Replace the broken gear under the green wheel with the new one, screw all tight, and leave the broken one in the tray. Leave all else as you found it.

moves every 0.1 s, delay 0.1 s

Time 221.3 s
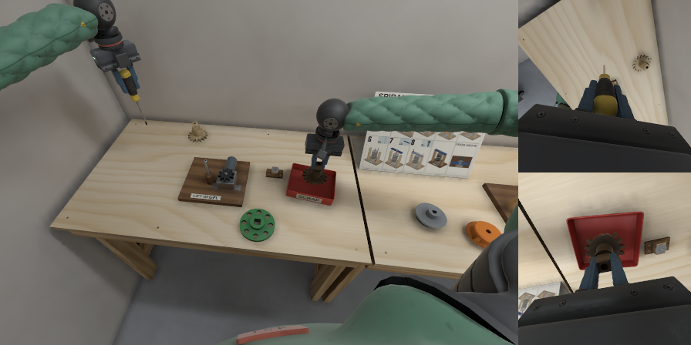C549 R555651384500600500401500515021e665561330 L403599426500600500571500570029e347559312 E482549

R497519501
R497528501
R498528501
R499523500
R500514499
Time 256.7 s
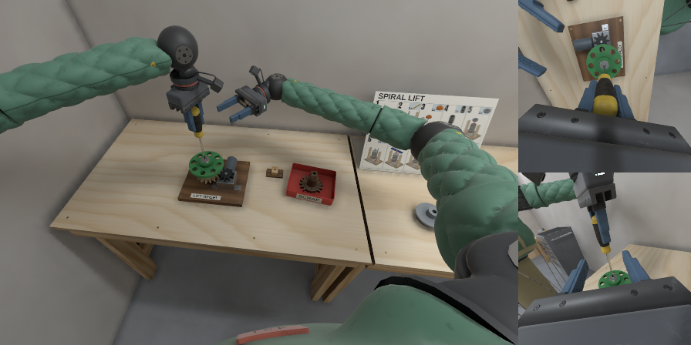C549 R477608404420507440440500580062e620601358 L458608390499600500442499419029e355560318 E482549

L499502498501556501500
L499502499501557501500
L499502499501558501500
L499502499500552501500
L499502499501533501500
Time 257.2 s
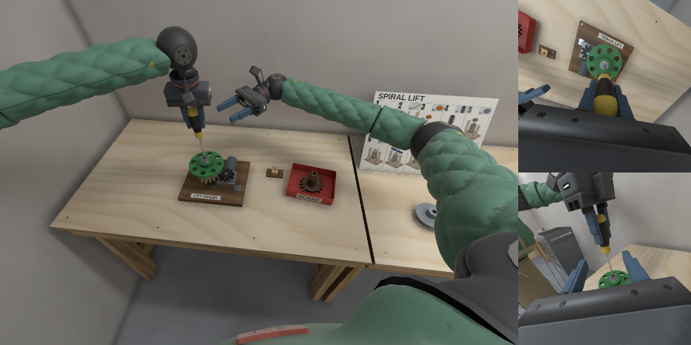C549 R477608404420507440440500580062e620601358 L458609390499600501400499506029e354558318 E482549

hold
hold
L499501499
L499497499
L499493499500497500500e503496503
L499492499500478500500
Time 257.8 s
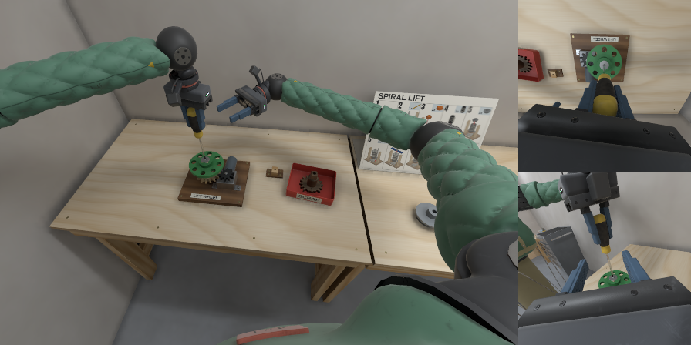C549 R477608404420507440440500580062e620601357 L458608390500600501406499534029e354558318 E482549

R500498498500500501500 L500494498501457501500
L500498497500446500500
R499499498500500500500 L500498498500445500500
L499498498500443500500
L500498498500442500500
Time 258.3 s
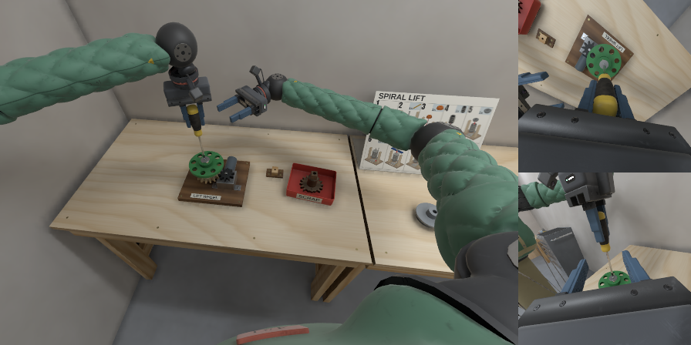C549 R477608404420506440440500580062e620602357 L458607389498600500406499466029e354557318 E482549

L499499498500441500500
L499499498501442500500
L500498498501442500500
L500498498500441500500e504505503
L500498499500441500500
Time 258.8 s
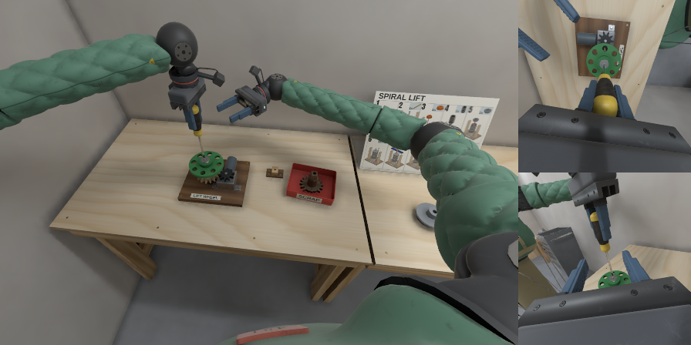C549 R477608404420507440440500580062e620602357 L458607389499600499481499402029e355559318 E482549

L499499499500441500500
L500499498500441500500
L499498498500443500500
L500498498501443500500
L500498499501443500500
